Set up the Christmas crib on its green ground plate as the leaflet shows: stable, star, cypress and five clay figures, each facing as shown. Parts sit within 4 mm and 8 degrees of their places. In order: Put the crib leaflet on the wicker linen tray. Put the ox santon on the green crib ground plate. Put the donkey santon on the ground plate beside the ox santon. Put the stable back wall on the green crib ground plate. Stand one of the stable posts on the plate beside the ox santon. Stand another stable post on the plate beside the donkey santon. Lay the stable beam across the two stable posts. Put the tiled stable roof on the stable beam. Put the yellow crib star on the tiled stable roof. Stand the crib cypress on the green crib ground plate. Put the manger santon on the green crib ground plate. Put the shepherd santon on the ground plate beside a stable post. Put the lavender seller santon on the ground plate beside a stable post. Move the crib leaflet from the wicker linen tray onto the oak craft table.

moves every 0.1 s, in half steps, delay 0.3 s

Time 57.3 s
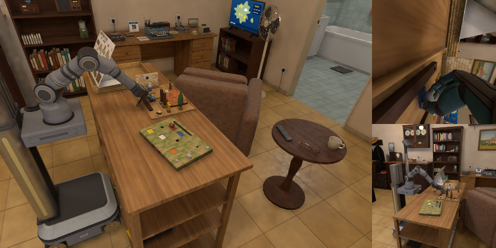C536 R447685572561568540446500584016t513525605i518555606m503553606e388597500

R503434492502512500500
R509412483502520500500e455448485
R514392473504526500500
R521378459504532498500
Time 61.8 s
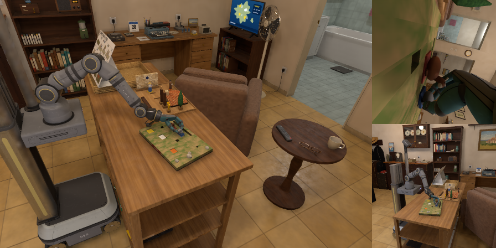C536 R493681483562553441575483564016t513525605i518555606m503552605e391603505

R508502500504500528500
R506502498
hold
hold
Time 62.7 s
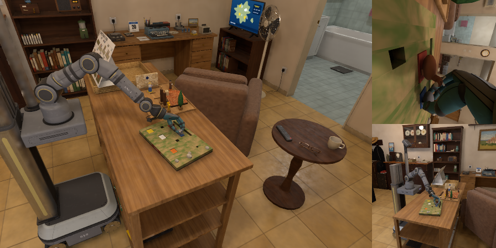C536 R494682483549566443577497563016t512525605i518555606m503552605e391601500

Rt500499500i500502500m500502500
Rt500498500i500502500m500503500
Rt500498500i500503500m500503500
Rt500495500i500505500m500505500
Rt501494499i500506499m500507500
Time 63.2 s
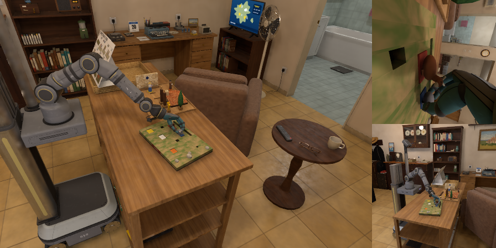C536 R494682483549566443577497563019t512523605i518556606m503554605e391601500

Ri500504499
hold
Rt500499500i500499500
Ri500499500m501500500
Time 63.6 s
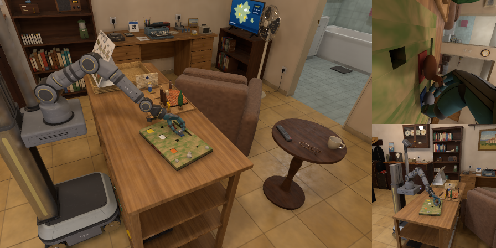C536 R494682483549566443577497563030t512518605i518562606m503560605e391601500

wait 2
R493488508
R483474519500498502500
R472448534502492502500
R465426544504484504500t500502500i500498500m500498500
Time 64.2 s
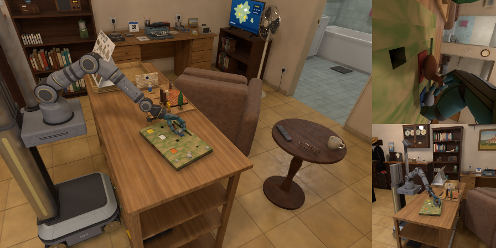C536 R494682483549566443577497563033t513517604i518562605m504562606e391601500

R459408557506478506500t500505499i500497499m500498499
R454400571506474508500t500502500i500498500m500498500
R449404587508470507500t500503500i500498500m500499500
R444414600508466507500t500499500i500501500m500501500
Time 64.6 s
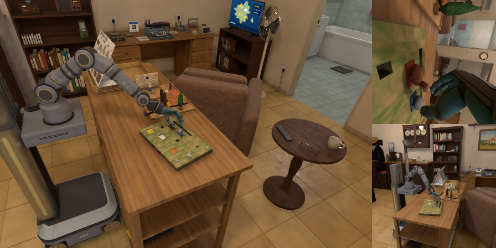C536 R490674488551567447574497567031t513517604i518561605m504561605e387595500

R441430612509464509500m499500500
R439442618509462511500t500499500i500501500
R438456624507462512500m500499500
R436464626507462512500
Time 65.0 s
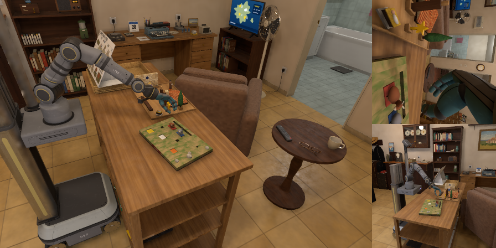C536 R482660502556572458563496578027t513520604i518559605m504560605e377584493

R434472628507460514500
R434478630507458514500
R434480628507458516500
R436482630507458516500
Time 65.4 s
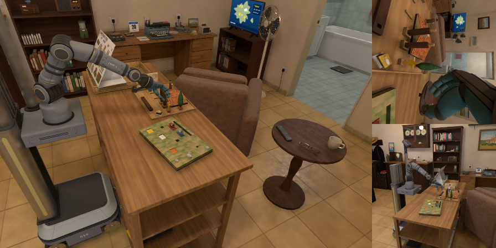C536 R472654521558576472546497589028t513519604i518560605m503560605e370581485

R436486630505458516500
R436488630503458516500
R436492628501458516500
R436492628501458516500
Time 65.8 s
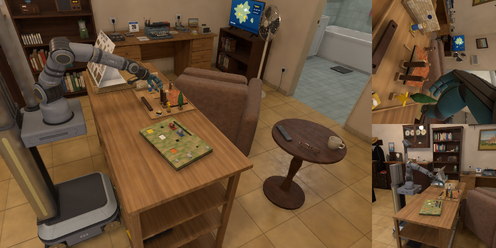C536 R462651542556582488525497597028t513519604i518560605m504560605e371582480

R434494630501460516500
R434496630499460516500
R434496630499462514500
R436498630497462514500
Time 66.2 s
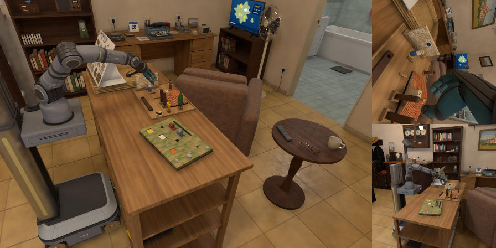C536 R452650563551586500503498600028t513519604i518560605m504560605e377587481

R436498630497464512500
R436498630495464512500
R436500628495466510500
R440506624495468510500
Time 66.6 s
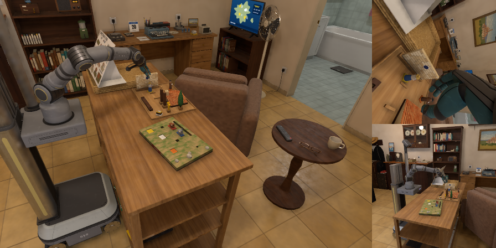C536 R441649584543590509482499598028t513519604i518560605m504560605e384592490

R453520607497474508500
R469532586496478506500
R489542557498484504500
R502542532498488504500
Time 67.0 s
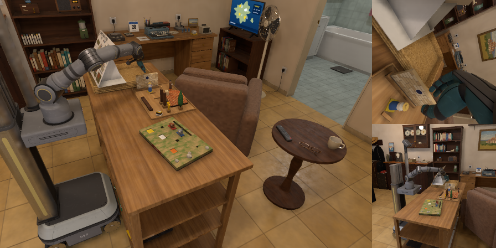C536 R431650605535593513465500594028t513519604i518560605m504560605e389599504

R505532514
hold
R502506502500498500500
hold
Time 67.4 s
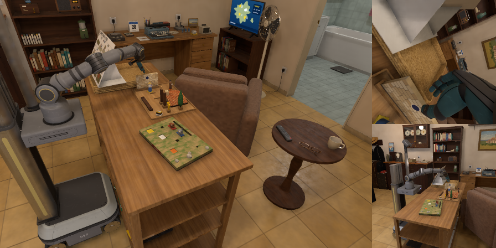C536 R429656614531594514456500590028t513519604i518560605m504560605e391608516

hold
hold
R506508500502500500500
R512520499
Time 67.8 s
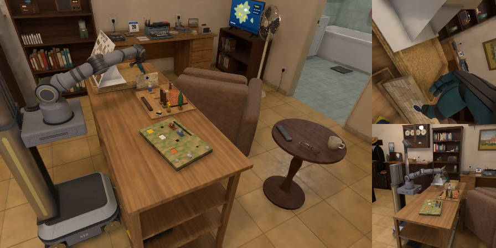C536 R429658615530594515455500589028t513519604i518560605m504560605e391610517

R516534501502500498500
R518542505
R516544505
R514542507
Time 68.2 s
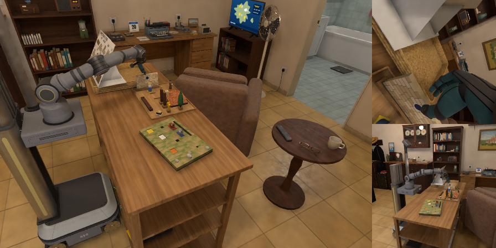C536 R430659615530594515455500589028t513519604i518560605m504560605e391611518

R512534505
R510528503
R506520502
R504514502
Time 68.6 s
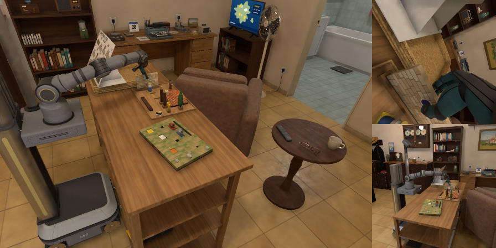C536 R433666616531594515455500589028t513519604i518560605m504560605e392615519

hold
R502504500
hold
Rt500502500i500498500m500497500
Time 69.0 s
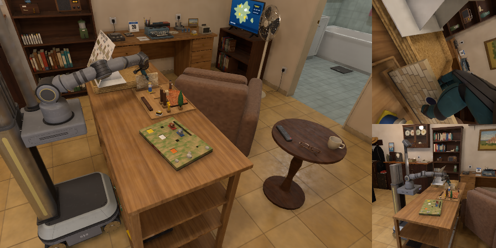C536 R434670617531594516455500589028t513519604i518560605m504560605e393617521

Rt500504500i500496500m500495500
Rt500504500i500496500m500495500
Rt500504500i500496500m500495500
Rt500504500i500495500m500495500
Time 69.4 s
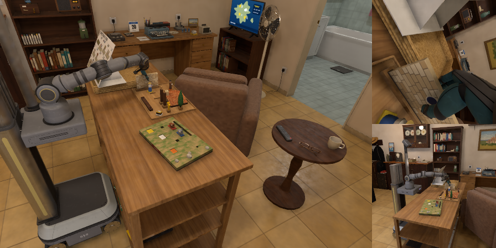C536 R434670617531594516455500589026t513520604i518559605m504558605e393618521

Rm500495500
Rt500503500i500495500m500495500
Rt500504500i500495500m500495500
Rt500504500i500495500m500495500
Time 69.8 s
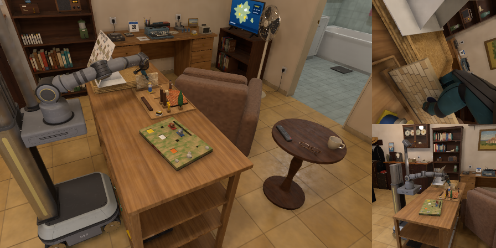C536 R434670617531594516455500589015t513525604i518553605m504552605e393618521

Rt500499500i500495500m500500499
Rt500502499i500499499m500498499
Rt500507498i500498499m500497499
hold
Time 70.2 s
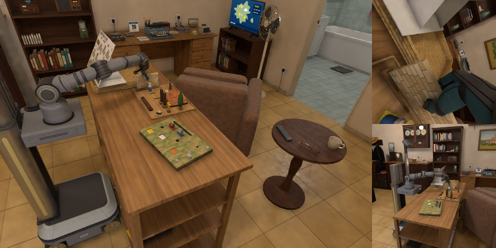C536 R434670617531594516455500589009t513526605i518548606m504548606e393618521

hold
hold
R500486498t501505499m500497498
R500474498
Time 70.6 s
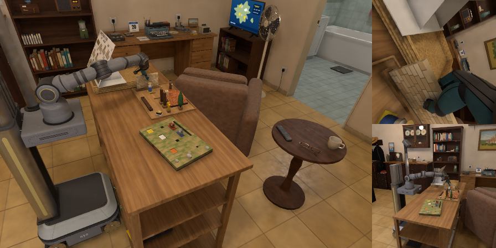C536 R434670617531594516455500589009t513527604i518548605m503548606e393618521

R500462498502502500500
R502454498
R504446494502506500500
R507436488502510502500
R512418471502516502500
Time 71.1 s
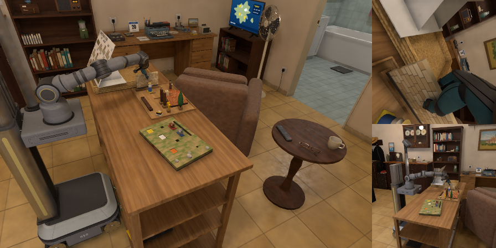C536 R434667617531594516455500589009t513526605i518548605m503548605e392616521

R521404453502520500500
R532398432504526500500
R539400415504528500500
R546410401506532500500
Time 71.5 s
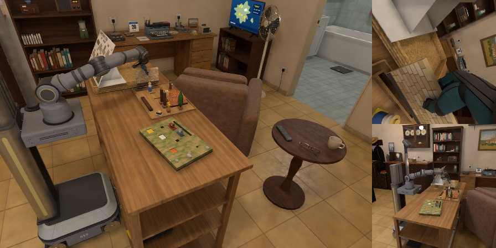C536 R435658615531594515460499591009t513527605i518548605m503547605e391612519

R551420389506532500500
R557434380506534500500e481452415
R558446376504536500500t499505499i500497499e477460417
R560456374504536500500e475464421
